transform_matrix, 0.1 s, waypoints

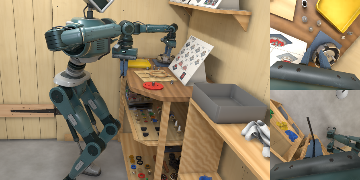R 382 -356 1027, 0 0 -100, -99 -13 0, 4. L 428 532 955, -14 25 -96, -66 69 28, 29. Base. Camera 758 -1472 1388, -25 90 -35, 95 30 7
right matrix: 0.131 -0.991 -0.001 0.382 -0.991 -0.131 -0.003 -0.356 0.003 0.001 -1.000 1.027; gripper: 0.004
left matrix: -0.735 -0.663 -0.141 0.428 -0.674 0.694 0.252 0.532 -0.069 0.280 -0.957 0.955; gripper: 0.029
base: 0.000 0.000 0.000

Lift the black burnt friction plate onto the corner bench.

right matrix: 0.131 -0.991 -0.001 0.382 -0.991 -0.131 -0.004 -0.357 0.004 0.002 -1.000 1.027; gripper: 0.000
left matrix: -0.764 -0.631 -0.133 0.427 -0.639 0.713 0.288 0.582 -0.087 0.304 -0.949 0.961
